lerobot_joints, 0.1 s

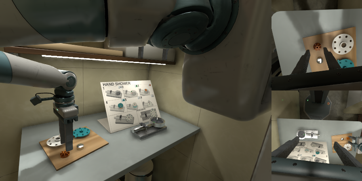R joints 136 10 -102 121 131 -68 98, 355 39 433, -1 -1 -100, 1 100 -1, 128. L joints 63 73 -91 126 67 -73 -21, 414 392 60, 0 0 -100, 98 22 0, 50. Torso joints 835. Base. Camera -113 429 406, 81 -54 -22, -54 -84 8
{"right_j1.pos": 135.8, "right_j2.pos": 10.0, "right_j3.pos": -101.9, "right_j4.pos": 120.9, "right_j5.pos": 130.8, "right_j6.pos": -67.7, "right_j7.pos": 97.7, "right_grip.pos": 100, "left_j1.pos": 62.9, "left_j2.pos": 72.9, "left_j3.pos": -90.8, "left_j4.pos": 125.8, "left_j5.pos": 67.4, "left_j6.pos": -73.5, "left_j7.pos": -21.0, "left_grip.pos": 39, "t1.pos": 835.0, "forward.pos": 0.0, "left.pos": 0.0, "turn_left.pos": 0.0}

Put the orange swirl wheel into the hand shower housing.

{"right_j1.pos": 135.8, "right_j2.pos": 10.0, "right_j3.pos": -102.0, "right_j4.pos": 120.9, "right_j5.pos": 130.8, "right_j6.pos": -67.7, "right_j7.pos": 97.7, "right_grip.pos": 100, "left_j1.pos": 64.0, "left_j2.pos": 73.4, "left_j3.pos": -92.3, "left_j4.pos": 125.1, "left_j5.pos": 67.4, "left_j6.pos": -72.6, "left_j7.pos": -21.7, "left_grip.pos": 39, "t1.pos": 835.3, "forward.pos": 0.0, "left.pos": 0.0, "turn_left.pos": 0.0}
